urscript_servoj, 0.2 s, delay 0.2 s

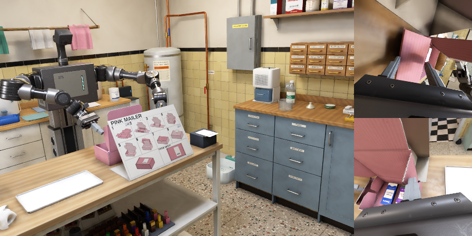R joints 96 29 -109 105 -34 -41 -50, 677 -106 179, 77 28 -57, 34 -94 0, 0. L joints 83 41 -111 75 -17 32 -34, 651 194 78, 20 -79 -58, 0 -59 80, 66. Torso joints 776. Base. Camera 2013 -766 643, -72 64 -28, 68 74 -5
servoj([1.6731, 0.5042, -1.9005, 1.8257, -0.5998, -0.7206, -0.8704]) # right
rq_move(255) # right
servoj([1.4459, 0.7128, -1.9311, 1.3100, -0.2885, 0.5635, -0.5884]) # left
rq_move(103) # left
set_torso([0.776])
set_base([0.000, 0.000, 0.0000])

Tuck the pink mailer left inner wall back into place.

servoj([1.6729, 0.5057, -1.9006, 1.8270, -0.5971, -0.7206, -0.8726]) # right
servoj([1.3811, 0.6913, -1.9162, 1.2392, -0.2472, 0.6143, -0.6077]) # left
set_base([0.000, 0.000, 0.0003])
